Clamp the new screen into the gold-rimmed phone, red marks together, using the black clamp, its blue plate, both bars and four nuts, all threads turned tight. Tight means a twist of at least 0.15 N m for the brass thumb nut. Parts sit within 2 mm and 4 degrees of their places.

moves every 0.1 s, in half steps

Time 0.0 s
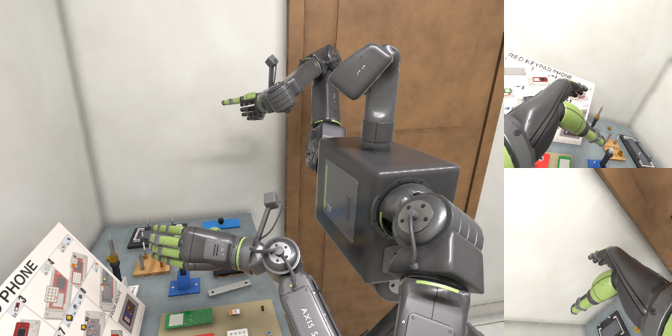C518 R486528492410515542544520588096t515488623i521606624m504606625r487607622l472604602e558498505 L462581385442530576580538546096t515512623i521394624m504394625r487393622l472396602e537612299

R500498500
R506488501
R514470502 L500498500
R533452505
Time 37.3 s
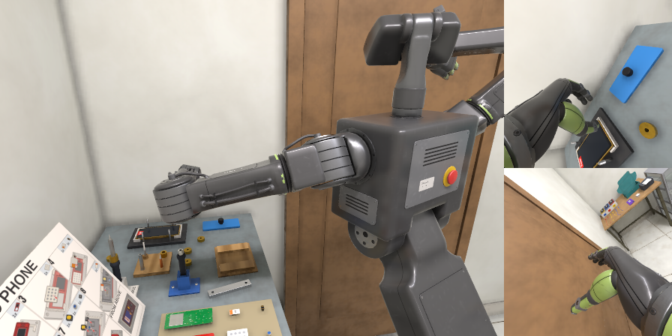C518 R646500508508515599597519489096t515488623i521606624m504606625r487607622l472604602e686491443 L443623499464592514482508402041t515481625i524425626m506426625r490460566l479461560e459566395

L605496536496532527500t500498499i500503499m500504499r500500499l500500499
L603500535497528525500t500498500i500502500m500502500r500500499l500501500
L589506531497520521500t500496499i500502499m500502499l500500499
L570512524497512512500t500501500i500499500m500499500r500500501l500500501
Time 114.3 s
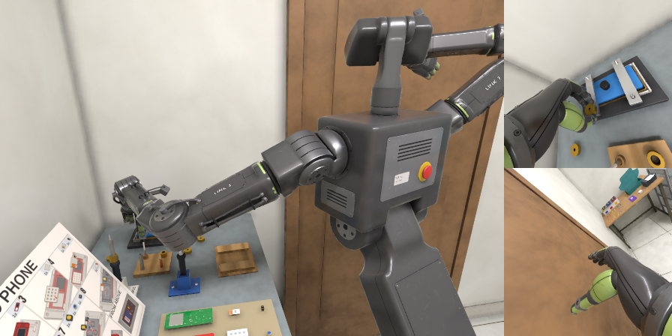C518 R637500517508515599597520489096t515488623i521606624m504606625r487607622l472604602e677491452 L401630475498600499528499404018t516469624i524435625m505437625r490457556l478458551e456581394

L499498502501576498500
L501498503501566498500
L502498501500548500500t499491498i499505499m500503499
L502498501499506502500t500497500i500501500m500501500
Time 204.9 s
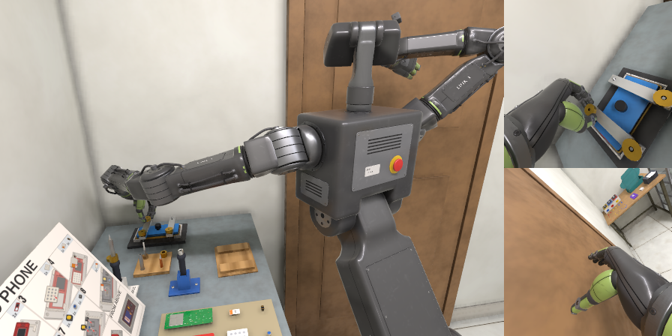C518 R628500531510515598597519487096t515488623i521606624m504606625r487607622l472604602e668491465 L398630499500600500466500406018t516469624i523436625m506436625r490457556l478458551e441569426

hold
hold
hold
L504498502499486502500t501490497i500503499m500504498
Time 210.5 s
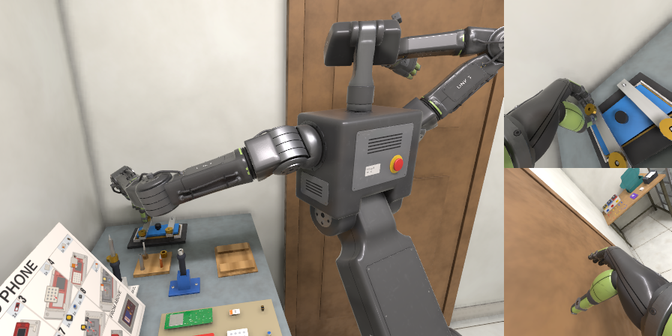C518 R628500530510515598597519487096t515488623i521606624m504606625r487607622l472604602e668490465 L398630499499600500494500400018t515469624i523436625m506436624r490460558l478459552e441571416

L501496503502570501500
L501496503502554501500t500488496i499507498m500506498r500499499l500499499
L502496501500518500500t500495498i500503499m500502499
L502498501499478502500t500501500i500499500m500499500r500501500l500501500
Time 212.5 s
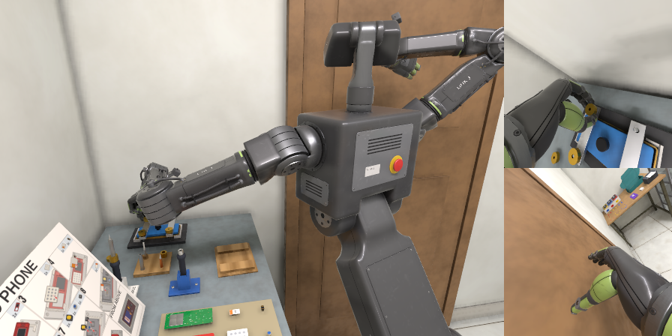C518 R628500531510515598597519487096t515488623i521606624m504606625r487607622l472604602e668491465 L398630499499600499583501444021t515471624i524435626m506436625r491460566l479461559e443575413

L503500499501580498500t501482494i498511497m499508497e493470477
L502498501501574498500r500500497
L502498501500570500500m500508497r500500497l501499498
L502498501500570500500l501499498
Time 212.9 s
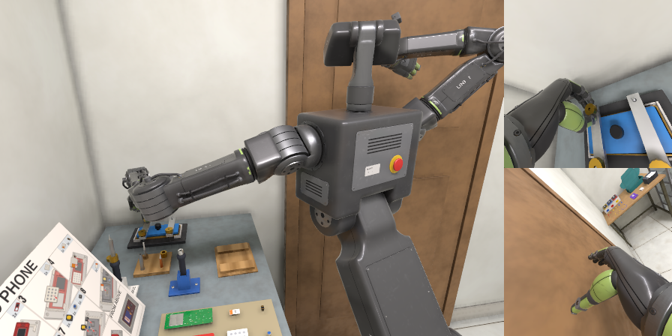C518 R628500531510515598597519487096t515488623i521606624m504606625r487607622l472604602e668490465 L398630499499600500535500406018t515469624i524436626m506437625r491460561l479460556e442571410

L502498501500574500500r500500497l501499498
L502498501500578500500r500500497l500500498
L504498502500580500500
L504496502502570501500r499499498l500500498
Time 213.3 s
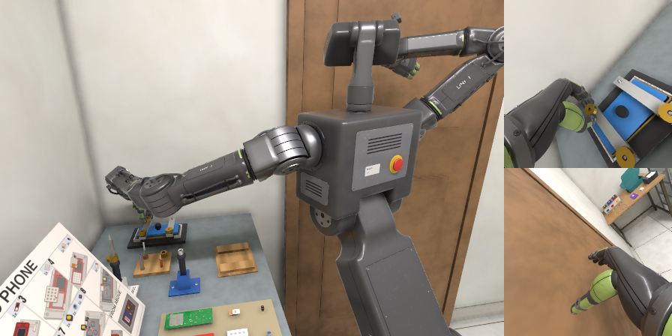C518 R628500531510515598597519487096t515488623i521606624m504606625r487607622l472604602e668491465 L398630499499600500486500401018t515469624i524436626m506437625r491460558l479460553e442574421

L504496502502556501500
L504496502499532502500
Lt502483495i499509497r500499499l500499499
L504496502499502502500
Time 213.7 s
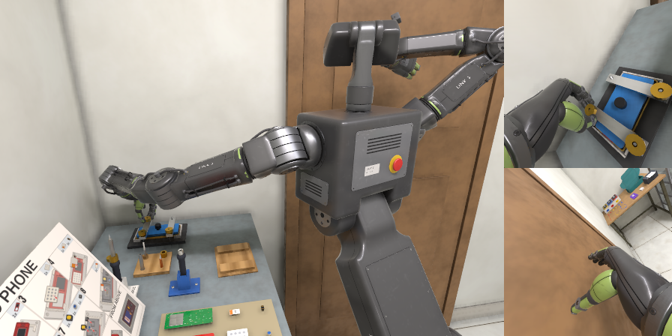C518 R628500531510515598597519487096t515488623i521606624m504606625r487607622l472604602e668491465 L398630499499600501461500408018t515470624i524437625m506437625r490459557l479459552e442574431

hold
L502496501500498500500t502486496i499506498m500505498r500499499
L502496501499480502500t501494498i500502499m500502499r500499500
L503496499499458502500t500501500i500499500m500499500r500501500
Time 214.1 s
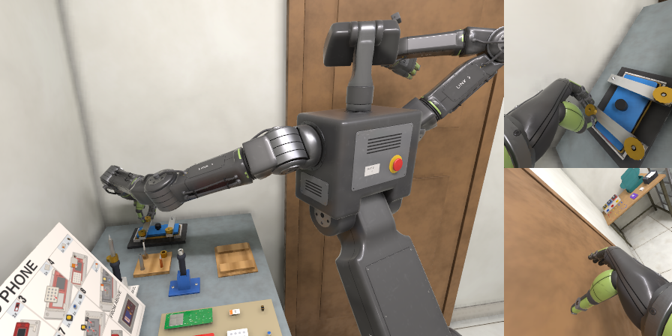C518 R628500531510515598597519487096t515488623i521606624m504606625r487607622l472604602e668491465 L398630499499600500470500405019t514471624i524437625m506437625r490458556l478458551e442574429

L503498499499438502500t500502500i500497500m500497500
L501498498499426502500t501504500i500495500m500495500e496486423
L503498499499424502500t501505500i500494500m500495500r500500503l500500502
L503496499502426501500r500501504l500502505
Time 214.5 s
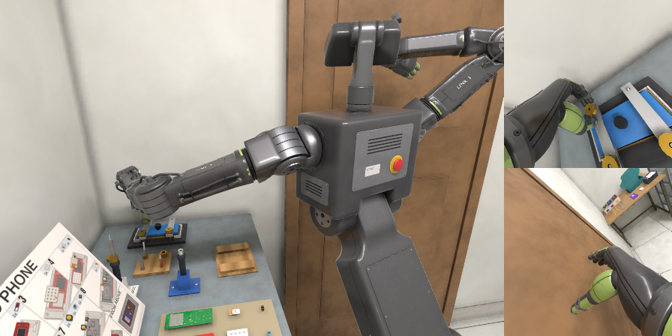C518 R628500530510515598597519487096t515488623i521606624m504606625r487607622l472604602e668491465 L398630499498600499522499402030t514476624i524431625m506431625r490460558l478459553e442572414

L504498502503428499500r500500507l500501503e505502471
L504498502501426498500r500500505l501502503e510526489
L504498502500422500500t500498500i500502500m500501500r500500505l501501504e514540504
L499496502501416503500t501496500i499501500
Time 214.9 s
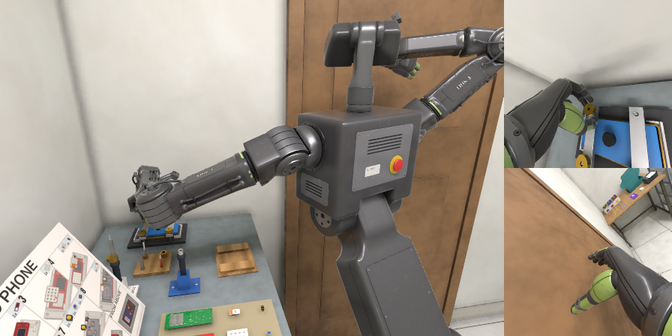C518 R628499530510515598597519487096t515488623i521606624m504606625r487607622l472604602e668491465 L399630499499600499570500429030t515476624i524431625m506431625r490460565l479461558e443576410

L499496502501410503500t500499500i500501500
L499496502500420500500t500496500i500504500m500504500l500500501
L499496502500440500500
L500498500499478502500t500496500i500504500m500504500
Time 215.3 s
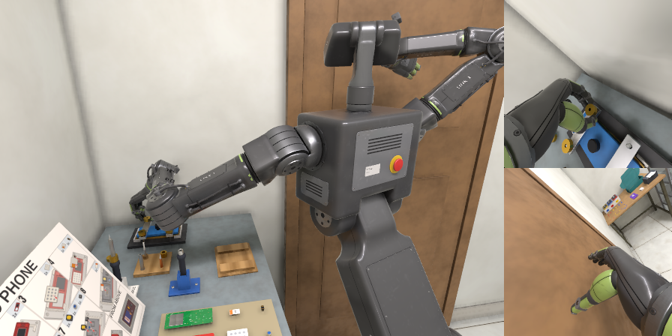C518 R628500531510515598597519487096t515488623i521606624m504606625r487607622l472604602e668491465 L398630499499600500596501472022t515472624i524434625m506434625r490460566l479461559e445582418

L503498499499518502500t500497500i500504500m500504500
L501500498498554499500t500501500i500504500m500499500
L501500498499578497500t500499500i500501500m500501500
L503500499499584497500t500491498i499503499m500504499r500499498l500500499
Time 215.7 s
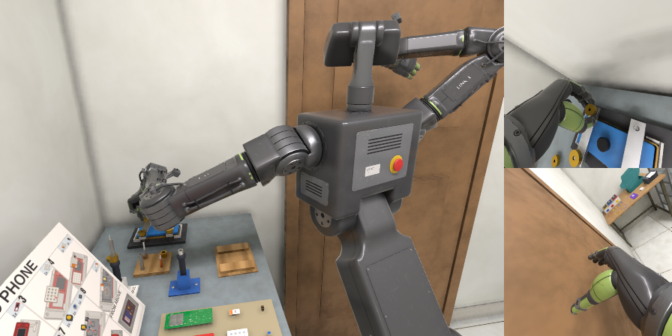C518 R628500531510515598597519487096t515488623i521606624m504606625r487607622l472604602e668491465 L398630499499600499576500435021t515472624i524435626m506435625r490460566l479461559e444579413

L503498499500582500500t501484495i498507497m500508497r500500497l500500497e490470478
L502498501500578500500t501483495i498509497m500508497l501500497
L500498500501574498500i499510497m500509496r500500497
L500496500501574498500r500500497l501499498
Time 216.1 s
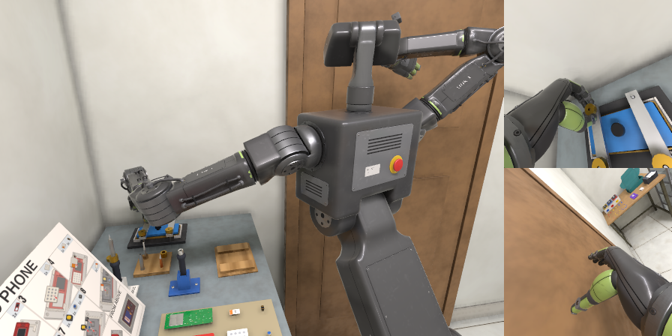C518 R628500530510515598597519487096t515488623i521606624m504606625r487607622l472604602e668491465 L398630499499600499535499406018t516469624i524436625m506436625r491460563l479461557e443575411

L502496501500578500500t501484495m499509497r500500497l500500498
L501496503500582500500r500500497l500500498
L501496503502576501500r500500497l500500498
L504496502502560501500i498509498m500507497
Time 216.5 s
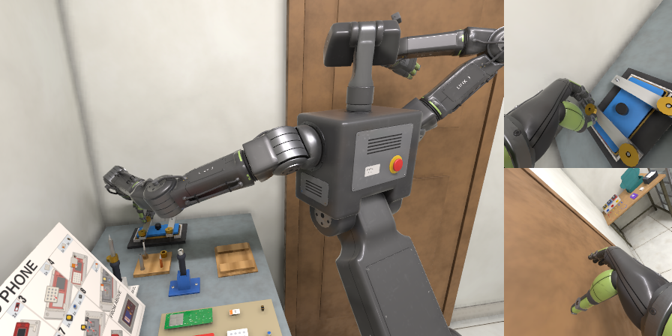C518 R628500531510515598597519487096t515488623i521606624m504606625r487607622l472604602e668491465 L398630499499600500474500404017t516469624i524436625m506437625r491460559l479460553e443577424

L504496502500526500500t500492498i499504499m500503499r500500499
L502496501499486502500t499500500i500499500m500499500r500500502l500500501
L503496499498452504500t500502500i501497500m500497500
L501498498499430502500t500503500i500495500m500495500r500500501
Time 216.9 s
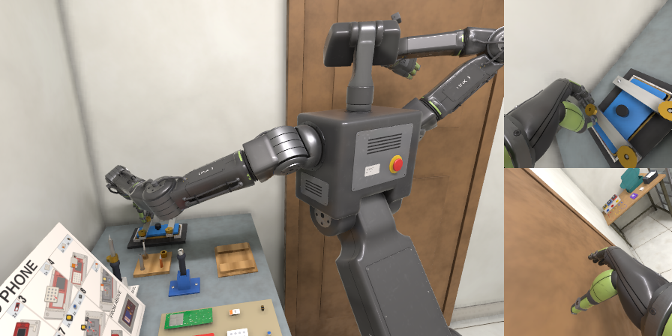C518 R628500531510515598597519487096t515488623i521606624m504606625r487607622l472604602e668491465 L398630499498600499490499400023t515472624i525434625m506435625r491460560l479460554e443577423

L503498499500420500500t500505500i500495500m500494500r500500502l500500502
L504498500502420501500r500500503
L505498503502422501500r499499503e505504465
L505498503502422501500m501499500r499499503l500500502e516536490
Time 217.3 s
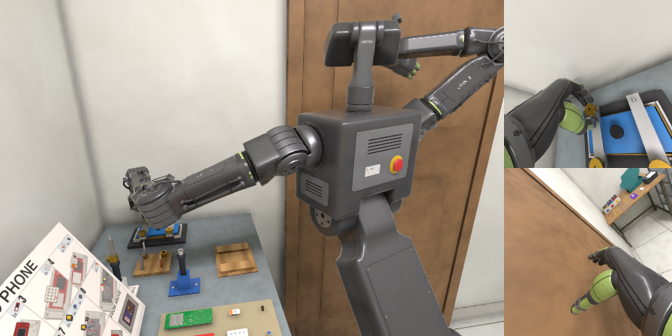C518 R628500530510515598597519487096t515488623i521606624m504606625r487607622l472604602e668491465 L398630499498600499547500412031t515476624i524430625m506430625r490460563l479460556e443576411

L504500502500418500500t500499500i499502500m501502500r500500503l500501504
L500498500500412500500t500495499r500500502l500500503
L497496501501410503500t500498500i500502500r500500501
L499496502501422503500t500496500i500505500m500505500
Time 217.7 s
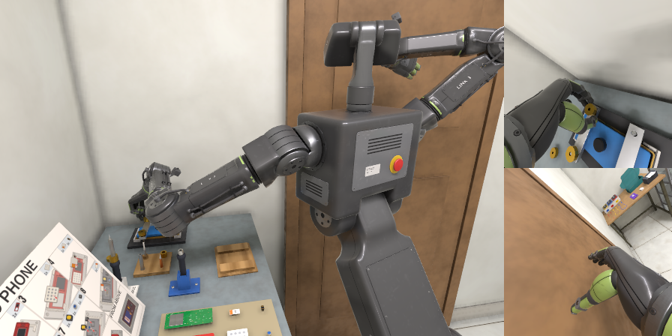C518 R628500531510515598597519487096t515488623i521606624m504606625r487607622l472604602e668491465 L398630499498600500590501456026t515473624i524432625m507432625r490460566l478461559e446584415

L502496501500442500500i500505500l501500500
L500498500498480499500t500496500i500505500m500505500
L500500500498522499500t500497500i500501500m499500500
L501500498498558499500t500499500i500502500m500501500
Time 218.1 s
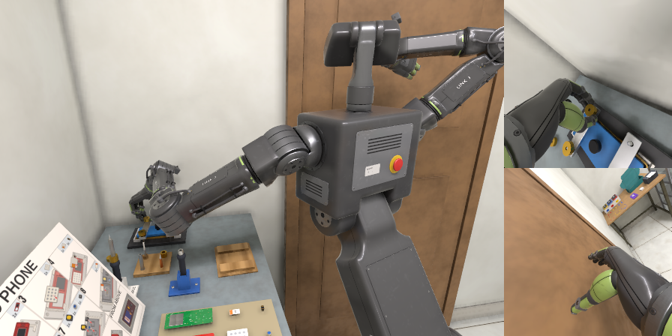C518 R628500531510515598597519487096t515488623i521606624m504606625r487607622l472604602e668491465 L398630499499600499594501465020t515471624i524436626m506435625r490460566l479461559e447586418

L502500496500580500500t500492498i499505499m500504499r500500499l500500499
L501500498500586500500t501485495i499509497m500508497r500500497l500500497
L503498499500584500500t501483494i498510496m500509496
L502498501501580498500t500483494i498511496m500510496r500500497l501500497
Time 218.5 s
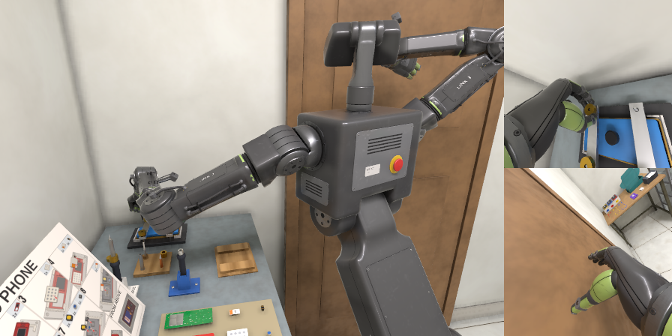C518 R628500530510515598597519487096t515488623i521606624m504606625r487607622l472604602e668491465 L398630499498600499551500414018t516469624i524436625m506436625r490460563l479461557e445580411

L500498500501578498500i498511497r500500497
L500496500500580500500t501483495l501499498
L500496500500584500500r500500497l500500498
L499498502500584500500
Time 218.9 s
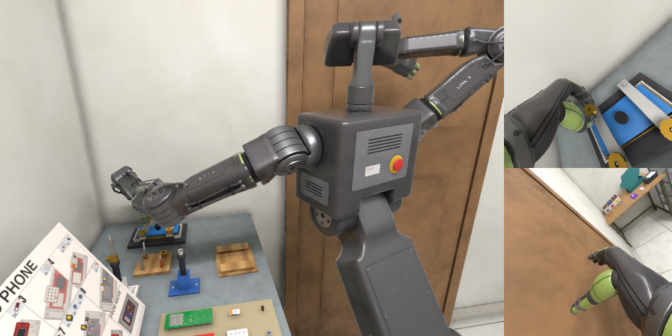C518 R628500531510515598597519487096t515488623i521606624m504606625r487607622l472604602e668491465 L398630499498600499502500400018t516469624i524437625m507436625r490460560l479460554e444580418

L501496503500570500500m499509497r500499497l500500498
L502496501500550500500t500486496i499508498m499506498r500499499
L502496501500510500500t500495499i500502500m500502500r500500501l501500500
L502496501499470502500t500501500i500498500m501498500l500500501
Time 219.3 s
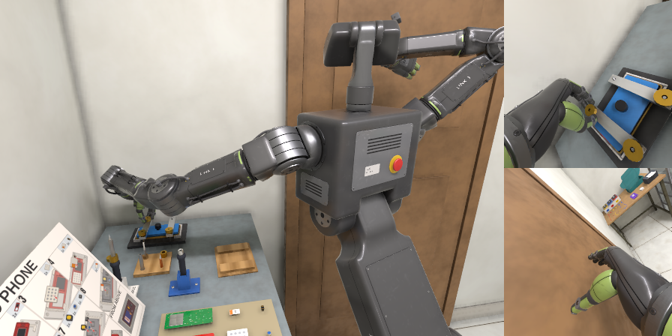C518 R628500531510515598597519487096t515488623i521606624m504606625r487607622l472604602e668491465 L398630499499600500472500404019t516471624i524437626m506437625r491460559l479460553e444578429

L501498498499440502500t500502500i500496500m501496500
L503498499499424502500t500504500i500494500m500494500e500500420
L504498500501420503500t500505500i499493500m500495500r500500502l500500502e504500431
L506498501502418501500i499496500r500500504e512518455
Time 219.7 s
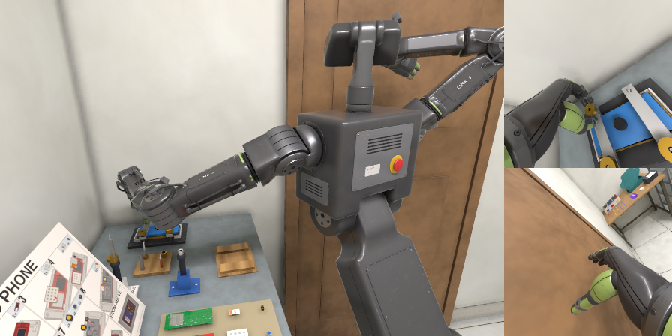C518 R628499530510515598597519487096t515488623i521606624m504606625r487607622l472604602e668491465 L398630499498600499519499402029t515475624i524431626m507431625r491460560l479460554e444579414

L505498503503414499500t500502500r500500504e521542483
L503498504502410501500t500498500i500503500m500501500r500500504l500501505e524548505
L500498500500408500500t500495499i500503499l500501504
L500498500500408500500t500491498i500505499m499504499r499500500l500500501
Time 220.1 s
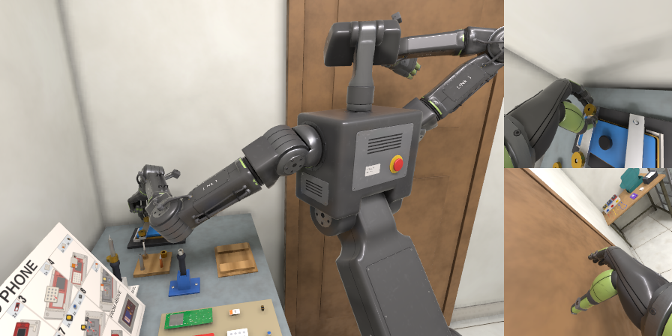C518 R628500531510515598597519487096t515488623i521606624m504606625r487607622l472604602e668491465 L398630499499600500580501440027t515473624i523432625m507431625r491460565l478461559e449588414

L501498503499418502500t500496500i500505500m500505500r499500501l501500501
L501498503499436502500r500500501
L500498500498472499500t500503501i500499500m500499500
L503500499498514499500t501494499i500501499m499502499r500500499l500500499
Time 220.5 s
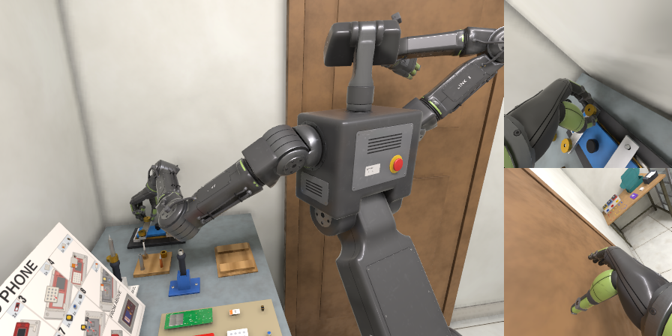C518 R628500531510515598597519487096t515488623i521606624m504606625r487607622l472604602e668491465 L398630499499600499595501470023t515472624i524434625m506433625r490460566l479461560e451592422

L501500498498552499500t501488496i499505498m499506497r500500497l500500497
L501498498498576499500t501482495i499509498m500510497
L501498498500586500500t500485495r500500497l501499497
L500498500501588498500i499508498r500500497
